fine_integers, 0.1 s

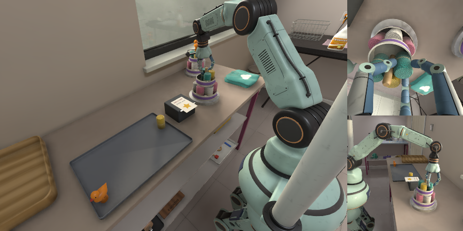R 551 -281 178, -5 -13 -99, 24 -96 12, 40, tips 0 -29 146, 20 11 146, -27 16 146. Base. Camera 9 504 595, 56 -52 -64, -71 -71 -5
55136,-28129,17784,29901,3629,-961,3952,0,-2941,14572,1981,1127,14587,-2669,1592,14582,0,0,0

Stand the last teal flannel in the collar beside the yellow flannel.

55135,-28129,18377,29901,3629,-955,6222,0,-3901,14622,3383,1987,14639,-3477,1991,14631,0,-1,0
